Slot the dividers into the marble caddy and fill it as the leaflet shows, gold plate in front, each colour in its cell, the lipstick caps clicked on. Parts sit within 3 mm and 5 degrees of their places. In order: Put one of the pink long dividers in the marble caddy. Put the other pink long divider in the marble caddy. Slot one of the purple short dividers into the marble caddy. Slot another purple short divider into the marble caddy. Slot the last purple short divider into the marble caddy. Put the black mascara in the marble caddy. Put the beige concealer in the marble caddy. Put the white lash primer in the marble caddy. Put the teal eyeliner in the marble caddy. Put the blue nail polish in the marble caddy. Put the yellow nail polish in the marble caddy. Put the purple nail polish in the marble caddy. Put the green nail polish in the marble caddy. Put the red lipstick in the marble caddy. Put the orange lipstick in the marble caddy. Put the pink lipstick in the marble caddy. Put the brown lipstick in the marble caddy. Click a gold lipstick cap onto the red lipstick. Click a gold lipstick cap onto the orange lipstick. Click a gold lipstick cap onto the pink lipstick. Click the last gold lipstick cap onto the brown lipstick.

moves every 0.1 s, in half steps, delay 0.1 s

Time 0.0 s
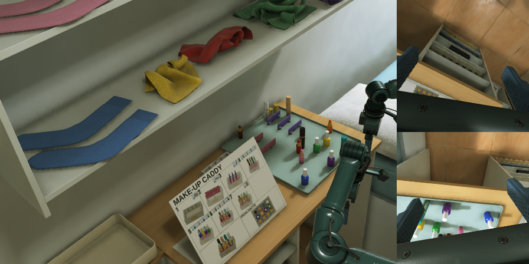C537 R618782582500600501456501410110e693728580 L578773501499600500456500410110e546738435

hold
R500494500 L500494500
R500480500e500482500 L500480500e500482500
R500464500e500464500 L500464500e500464500
R500452500e500454500 L500452500e500454500
R500448500e501452498 L500450500e502452501
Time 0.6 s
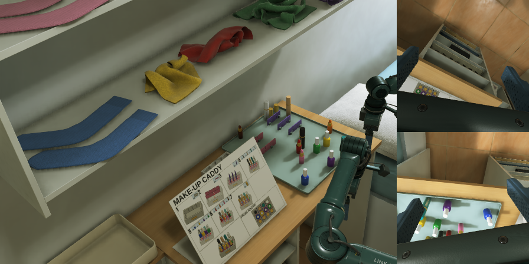C537 R618775581500600501456501410110e693721580 L578766501499600500456500410110e546732435

R500454500e501456498 L500454500e502454501
R500462500e500460500 L500460500e500460500
R500474500e501466503 L500472500e498468499
Le498482499
hold
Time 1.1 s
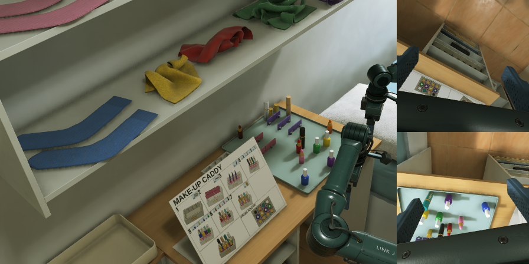C537 R618766582500600501456501410110e693712580 L578758501499600500456500410110e546722435

hold
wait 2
R500498500
R501500503
R503500506
R509502514502498501500e508500498
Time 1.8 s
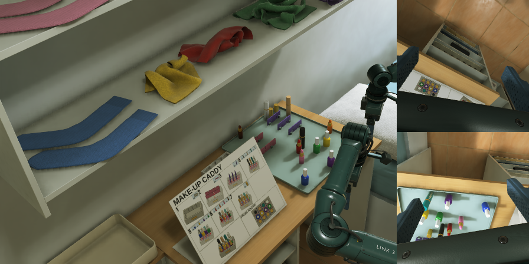C537 R618766582500600501456501410110e693712580 L578758501500600500456500410110e546722435

R512502520502496501500e512498495
R514504525503496499500e516500495
R518506530504496500500e517502493
R522508535504494502500e523504492 L500500500
R527510539502494501500e523506492
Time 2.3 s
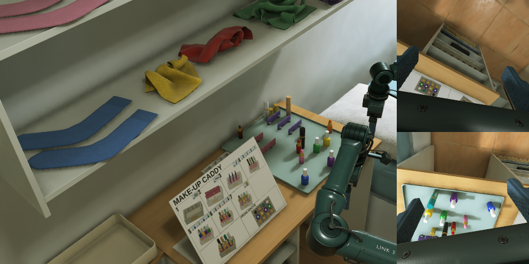C537 R622767588499600503459503409110e697713579 L578758501500600500456500410110e546722435

R532512542503492499500e523508492
R536516544504492500500
R538518543504490500500e528512490
R540520544503490499500e527518492
R541526542501488498500e524520493
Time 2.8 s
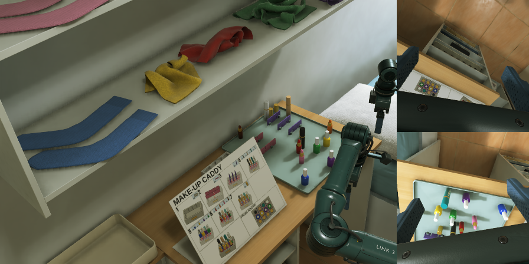C537 R631771600499600505467504406110e705716576 L578758501500600500456500410110e546722435

R543530539501488498500e525520491
R543532534500486500500e525524491
R540534531500486500500e522528493
R537538529499486497500e518530496
R535540523499486497500e519528494
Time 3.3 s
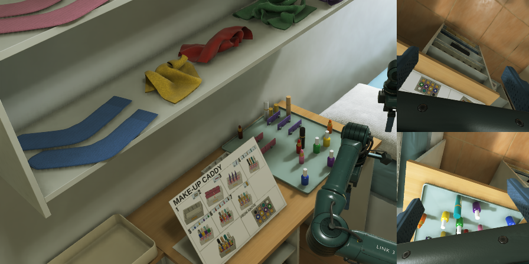C537 R642780609498600505479504402110e711723574 L578758501500600500456500410110e546722435

R534542521498484499500e517524493
R530540516496484498500e514526496
R526538514496484498500e507526499
R519536510498486499500e508522498
R519532508498488499500e508524498
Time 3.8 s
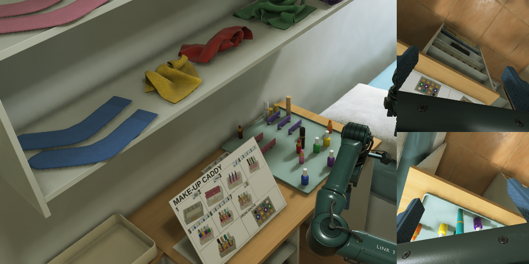C537 R650791614499600502493502400110e714729573 L578758501500600500456500410110e546722435

R515528506498488499500e505520498
R512524504498490499500e503512499
R510520503498492499500e503510499
R506512501500494500500e503510499
R503506499500496500500
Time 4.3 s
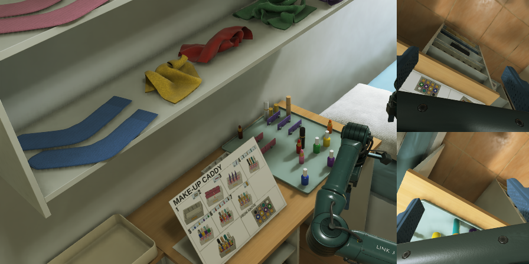C537 R654798615500600500503500400110e715733573 L578758501499600500456500410110e546722435

R502504501
hold
R500500500
hold
hold
B501498503
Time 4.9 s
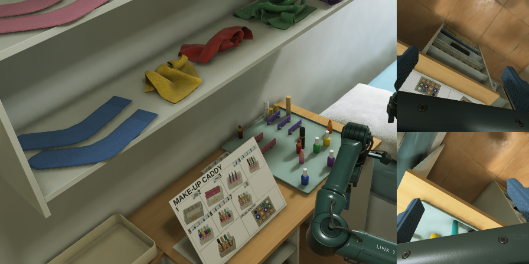C537 R654798615500600500504500400110e715734573 L578758501499600500456500410110e546722435

B502495508
B503490514
B504486520
B506482526
B507478531
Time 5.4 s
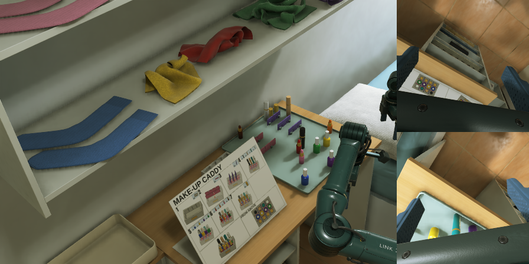C537 R643798622500600500511500401110e709734582 L576758503499600500463500407110e548722435

B508474536
B510472541
B511469545
B512467548
B512465551
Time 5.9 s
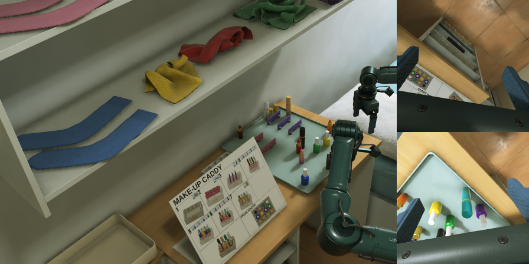C537 R621798634500600500525500403110e690734606 L571758506499600500477500403110e554722435

B513464553
B513463555
B514462556
B514462556
B514462555
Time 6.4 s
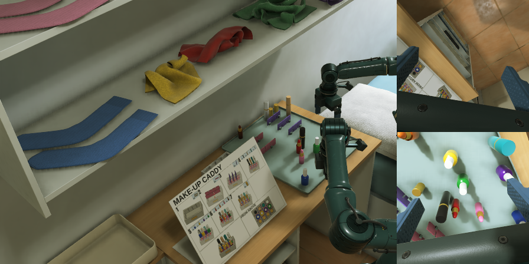C537 R583798646500600500546500411110e659734631 L563758510499600500499500400110e561722436

B513463553
B512465551
B511467549
B511469545
B510471541
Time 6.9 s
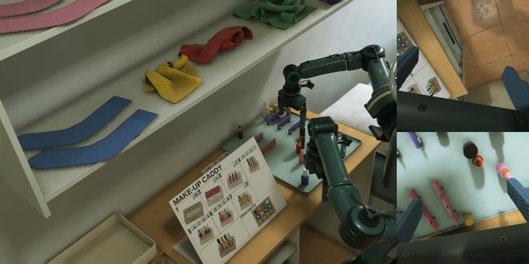C537 R550798649500600500561500421110e628734649 L555758512499600500517500401110e567722439

B509475537
B507478532
B506482527
B505485521
B503490515
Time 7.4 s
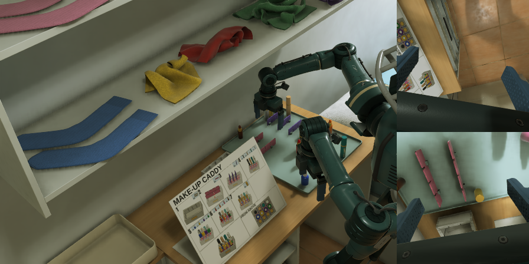C537 R533798648500600500569500427110e607734656 L551758512499600500527500404110e571722441

B502494509
hold
hold
hold
hold
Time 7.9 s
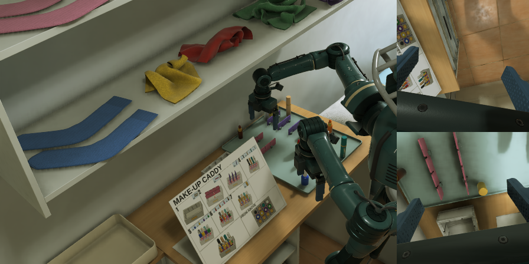C537 R530798647500600500570500429110e604734657 L551758512499600500528500404110e571722441

hold
R501500504
R502502506500500500460
R502518506500500500460
R501540504500500500460
R501566504500500500460
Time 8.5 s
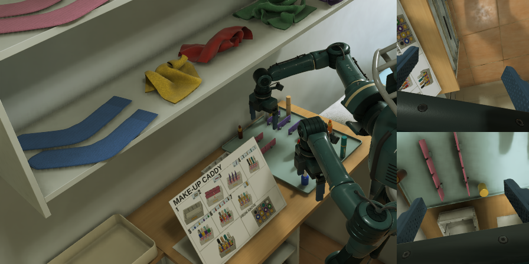C537 R531802648500600500570500429089e604733657 L551758512499600500528500404110e571722441

R501582502500500500460
R500586500500500500460
R500580500500500500460
R500560500500500500460
R501538502
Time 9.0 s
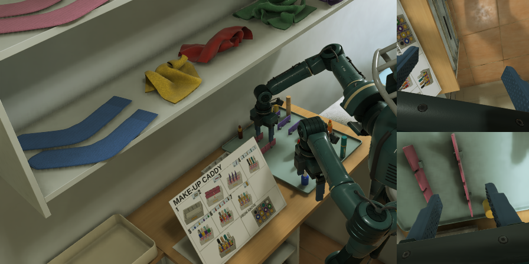C537 R531822649500600500570500429049e598735657 L551758512499600500528500404110e571722441

R502518499
R500506500
hold
hold
R499514496
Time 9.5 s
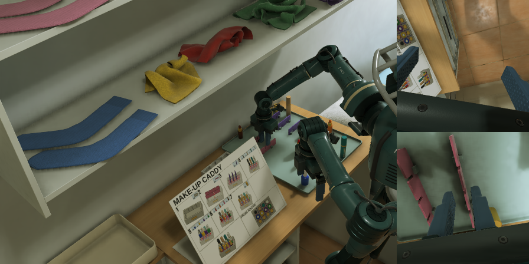C537 R531825649500600500570500429022e597735656 L551758512499600500528500404110e571722441

R497528492
R496532495
R499526498
R500514500501500502500
R500506500
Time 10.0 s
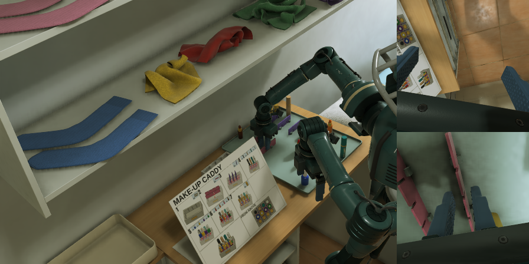C537 R530832648500600500570500429022e593737656 L551758512499600500528500404110e571722442

R500500500
R500500500500500500478
hold
hold
hold
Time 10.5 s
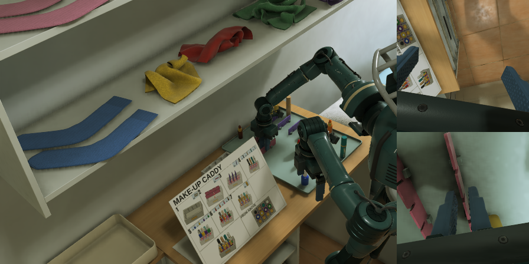C537 R530832648499600500570501429007e593737656 L551758512499600500528500404110e571722442

hold
hold
R500496500
R500480500
R495460498
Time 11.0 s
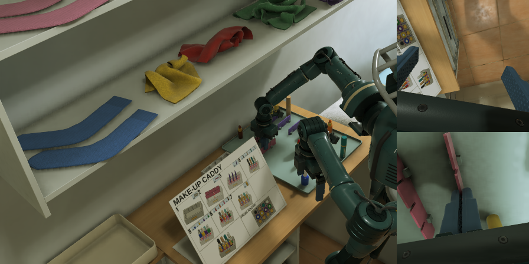C537 R530829648499600500570501429002e594736656 L551758512499600500528500404110e571722442

R476448487
R451446475
R428454464
R414466456499498498500
R409476452
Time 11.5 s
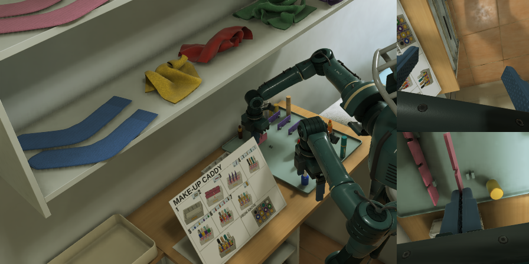C537 R514817639500600500571499429002e586739654 L551758512499600500528500404110e571722442

R406482451500498500500
R406488451e411518460
R406492451501498502500e412516451
R407494453
R419506457
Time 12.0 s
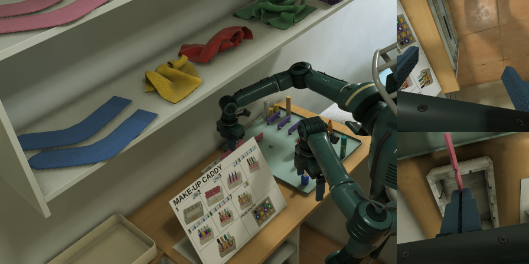C537 R489815627500600500571500430002e563745642 L551758512499600500528500404110e571722442

R440514468
R464520481
R485516493
R497506499500500500500
hold
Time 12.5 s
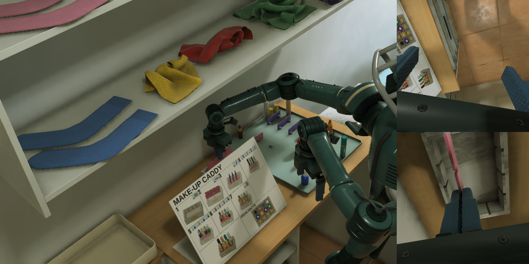C537 R482818623500600500571500430002e554748634 L551758512499600500528500404110e571722442

hold
R500506500
R498514501
R498516501502500499500
R500516500
R501512502
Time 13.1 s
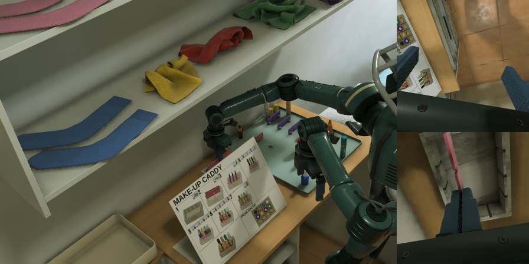C537 R482820623500600501572500430002e554749634 L551758512499600500528500404110e571722442

R501508502
R502504499
R501502497
R500502500
R498502501
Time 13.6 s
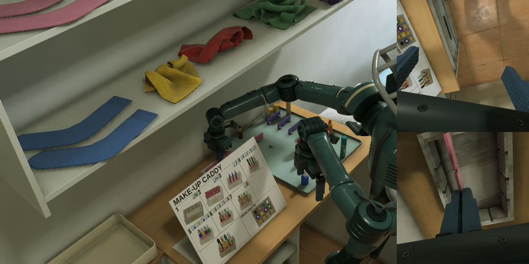C537 R482822623500600501571501430002e554749634 L551758512499600500528500404110e571722442

R498502501
R500502500
hold
hold
hold
R500512500
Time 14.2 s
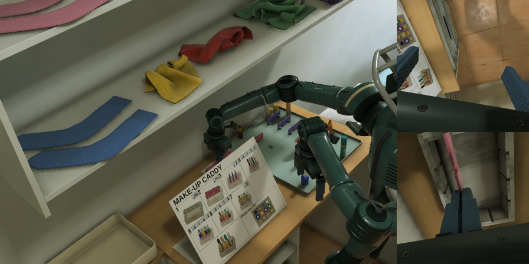C537 R482822623500600501572500430002e554749633 L551758512499600500528500404110e571722442

R500526500
R500532500
R500530500
R500522500
R500514500
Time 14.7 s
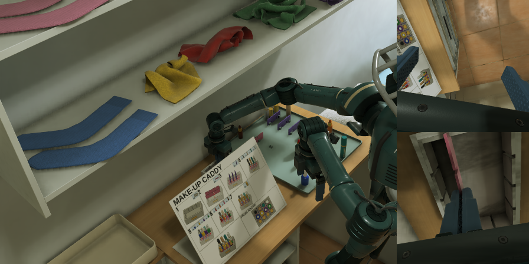C537 R482829623500600501572500430002e553752632 L551758512499600500528500404110e571722442

R500506500
hold
R500502500
hold
R500502500500500500512
hold
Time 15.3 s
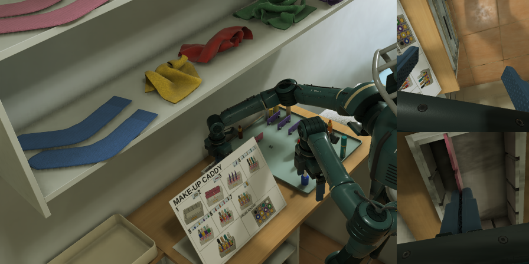C537 R482830623500600500572500430007e553753632 L551758512499600500528500404110e571722442

hold
hold
R500496500
R500482500
R503468503
